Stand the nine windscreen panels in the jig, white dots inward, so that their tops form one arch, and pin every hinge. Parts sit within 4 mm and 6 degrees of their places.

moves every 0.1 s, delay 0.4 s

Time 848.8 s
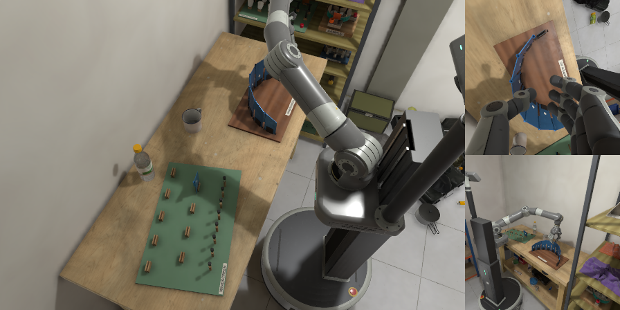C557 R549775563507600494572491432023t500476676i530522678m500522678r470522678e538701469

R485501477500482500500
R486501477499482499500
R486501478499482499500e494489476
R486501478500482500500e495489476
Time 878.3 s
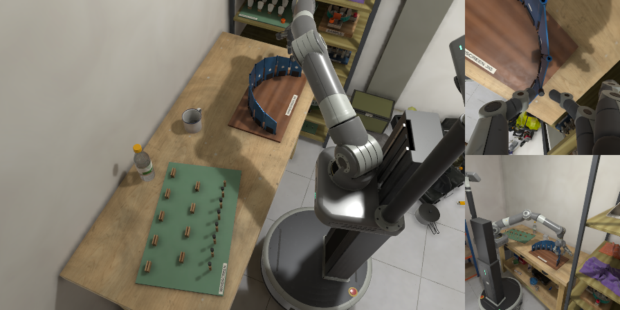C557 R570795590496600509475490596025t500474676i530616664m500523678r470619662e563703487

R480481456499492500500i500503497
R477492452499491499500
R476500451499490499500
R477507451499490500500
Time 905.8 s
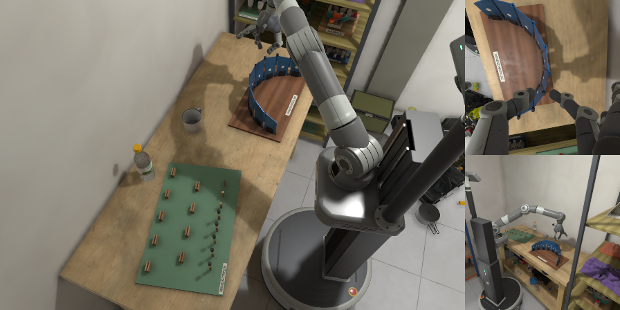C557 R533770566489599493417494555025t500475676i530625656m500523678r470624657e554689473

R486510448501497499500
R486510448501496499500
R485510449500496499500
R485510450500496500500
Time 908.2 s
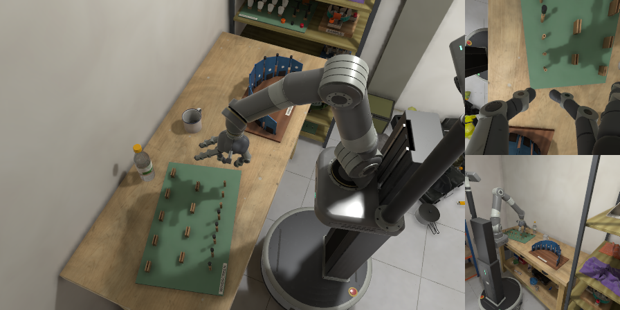C557 R495795428491600500403492523025t500475676i530625657m500523678r470624657e563655398

R487514454500497501500
R489515461500497500500
R492515471500498500500
R496513483500499501500
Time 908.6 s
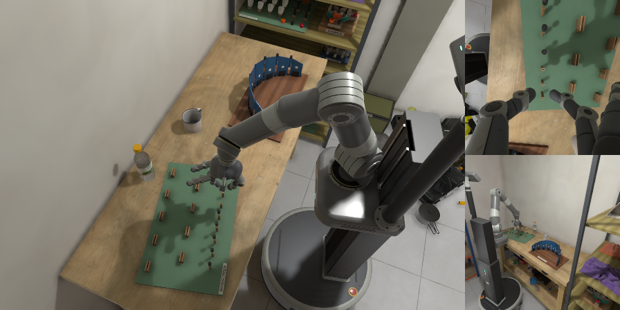C557 R488800405492600501402491518025t500475676i530625657m500523678r470624657e559659387

R498509493
R500505498
hold
hold
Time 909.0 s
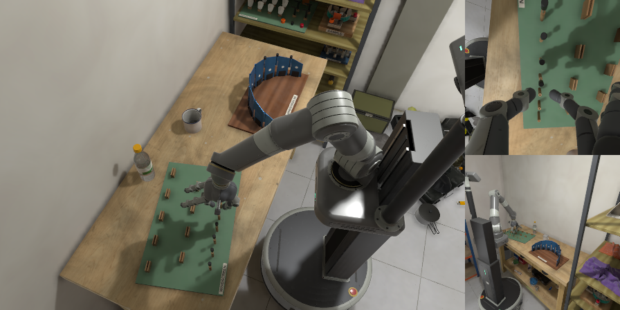C557 R485806392491600502401491515025t500475676i530625657m500523678r470624657e555663379

hold
hold
R500509500t500504500m500495500
R500517500t500505500
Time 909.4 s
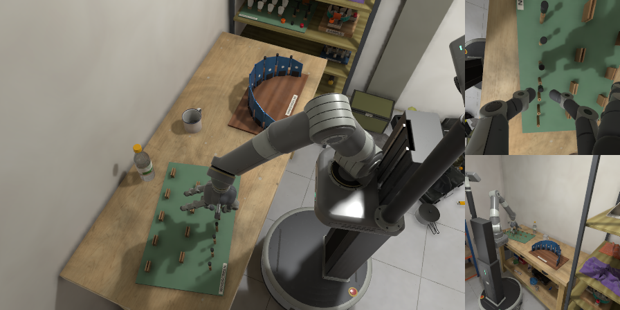C557 R484808391491600502401491514025t500475676i530625657m500523678r470624657e554664379

R500516500t500505500m500495500
R500510501t500505500m500494500
R501505500t500505500m500495500
Rt500505500m500494500
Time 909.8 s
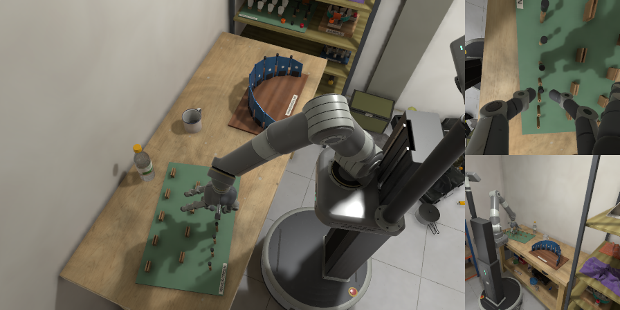C557 R485812391491600501401491515020t500477676i530625657m500520678r470624657e551665379

Rt500505500m500494500
Rt500503499m500494498
Rt500509496i500496503m500485493r500495504
R500499500t500515493i500493506m500476488r500493506
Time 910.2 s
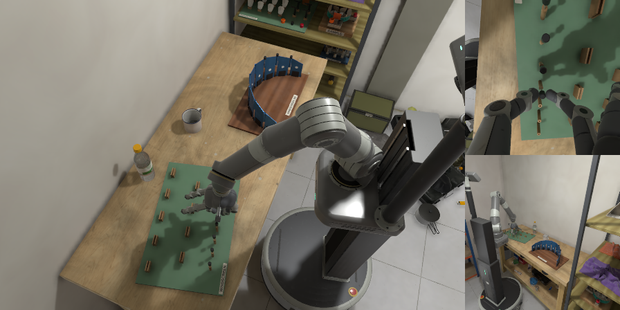C557 R485815391491600501401491514010t500482676i530625657m500515679r470624657e549667379

R500491500t500516492i500493506m500475487r500492506
R500482500t500517492i500492506m500474487r500492506
R500473500i500492506r500492506
R500469500t500516493i500492506r500492505
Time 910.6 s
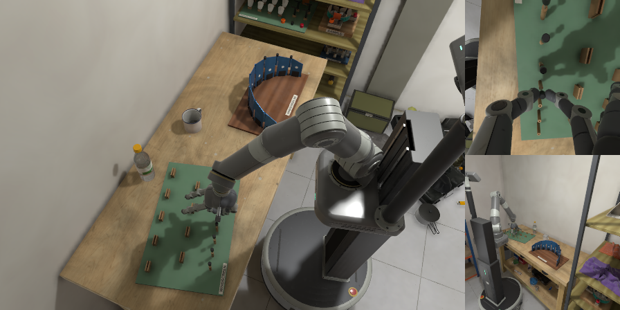C557 R485814391491600501401491514007t500483676i530621660m500513678r470621660e549666379

R500480500i500492505r500492505
R500494500i500492505r500492505
R500500500i500493504r500492505
Ri500492504r500492505
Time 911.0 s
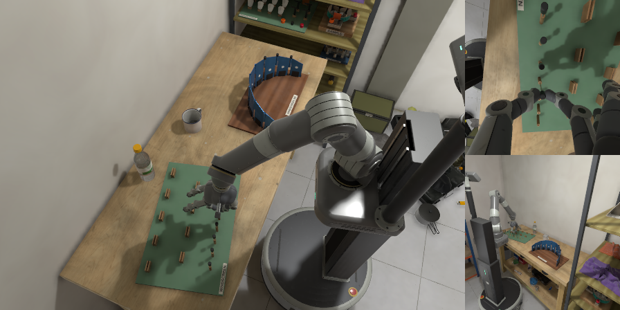C557 R485803391491600501402490514006t500484675i530612667m500513678r470611667e557661381

R501499501r500491504
R501494505i500494503r500493503
R502489512i500494503r500495502
R506485527
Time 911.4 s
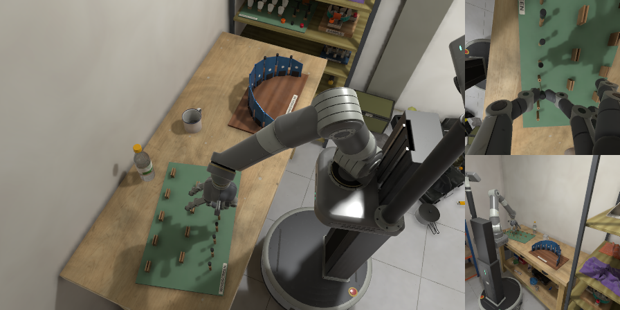C557 R485802391491600501401491514006t500484675i530603672m500513678r470602673e558661381

R510484542e510490519
R512486551500501500500e509491521
R512488552e508493522
R512489552500501499500
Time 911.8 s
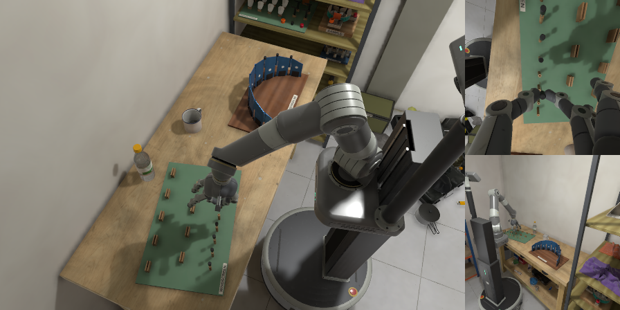C557 R486797397491600502401491514006t500484675i530596676m500513678r470595676e561658385

R512490553500502499500
R512490553
R512490553501501500500
R512490553501501500500
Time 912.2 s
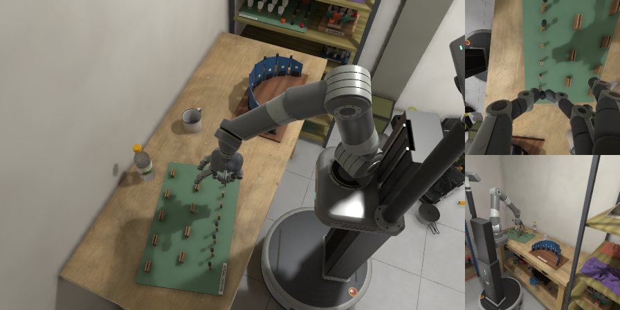C557 R491792420491600501402491516006t500484675i530595676m500513678r470595676e565655395

R512490553501501500500
R512490553
R512490553501501500500e493502512
R512490552501502500500e490504512
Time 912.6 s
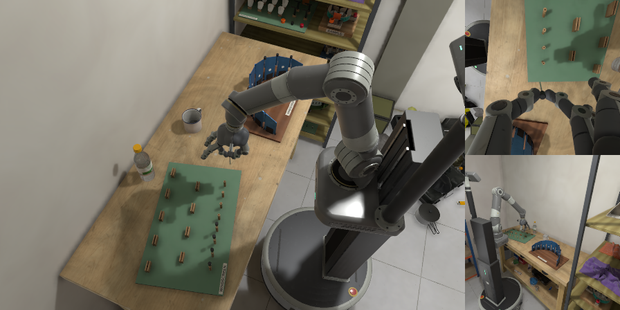C557 R497787444491600501402491517006t500484675i530595676m500513678r470595676e566653403

R512490552
R512491553500501500500
R512490553500501500500
R512490553501501500500
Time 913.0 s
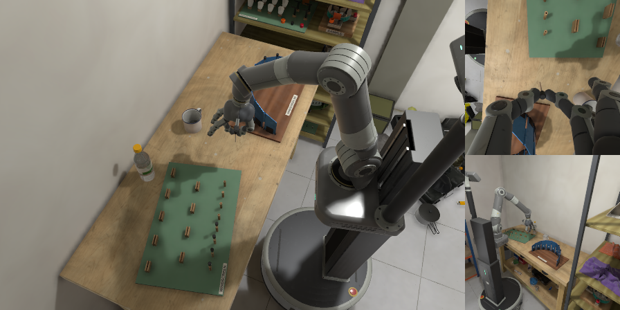C557 R502783468490600502402490519006t500484675i530595676m500513678r470595676e564654410

R512490553501502500500
R512490552
R512490553e486512525
R512490553501501500500e486514527
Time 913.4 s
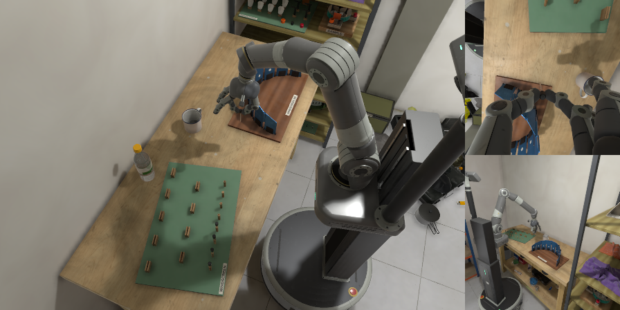C557 R508778492490600502403490520006t500484675i530595676m500513678r470595676e558657419

R512491553e489515529
R513491552501501501500e491516532
R513490553500502501500
R513490553
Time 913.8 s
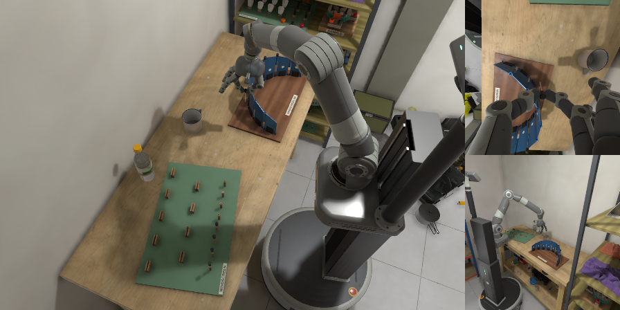C557 R513774516491600502403490522006t500484675i530595676m500513678r470595676e552663431

R512492553501501500500
R512493552
R511495550501501501500
R510500543501501501500
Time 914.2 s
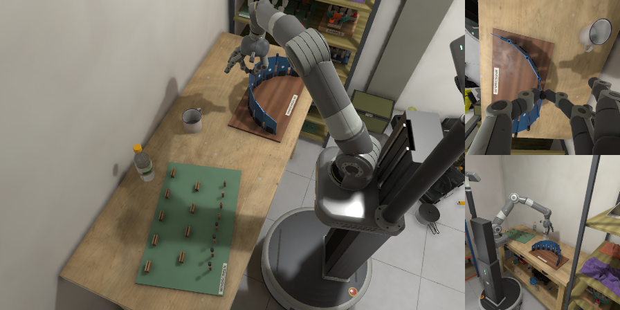C557 R519769539490600502403490524006t500484675i530595676m500513678r470595676e549671447

R508505534
R504508520
R502509509
R501507502
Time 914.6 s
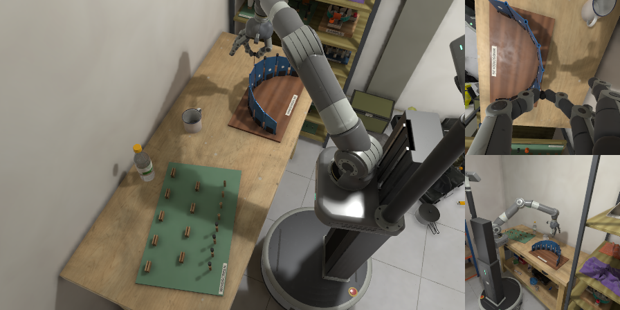C557 R524768561490599502404490525006t500484675i530595676m500513678r470595676e550682464

R500504500e496502498
R499503500
R499503499
hold
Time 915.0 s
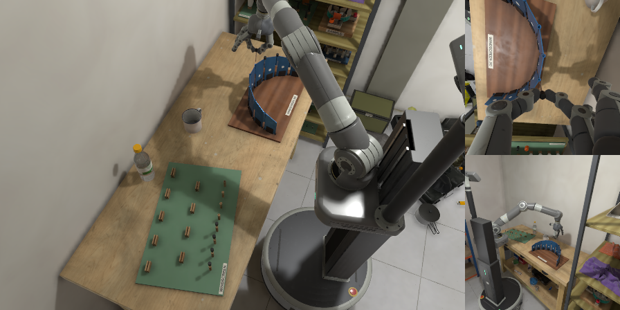C557 R525771567490599503404490525006t500484675i530595676m500513678r470595676e551687469

hold
hold
hold
R501503501500501500500
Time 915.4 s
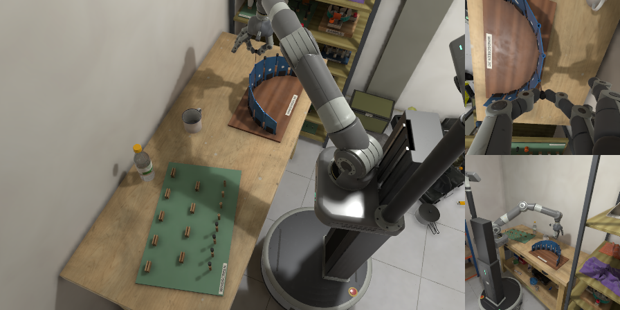C557 R525772567490599503404489525006t500484675i530595676m500513678r470595676e550688469

R502507501
R501511501
R500513500
R500517500
R500520500
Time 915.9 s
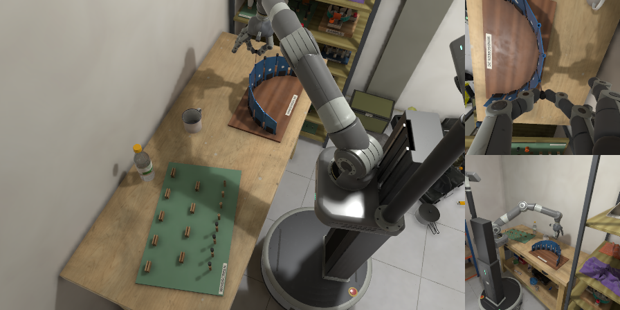C557 R526774567490599503404489526006t500484675i530595676m500513678r470595676e550688469

R500523499
R500522499
R500518500
R500513500
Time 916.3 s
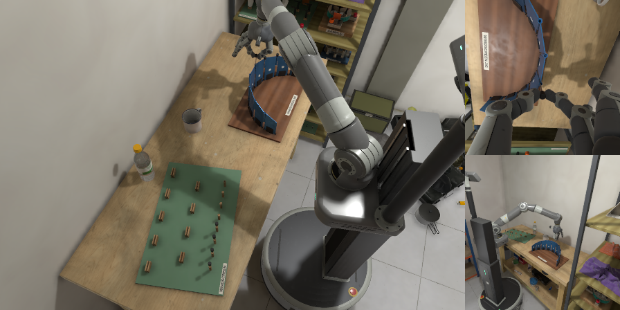C557 R526781567490599503404489526006t500484675i530595676m500513678r470595676e549690470

R500507500
hold
hold
Rt500512495m500480491
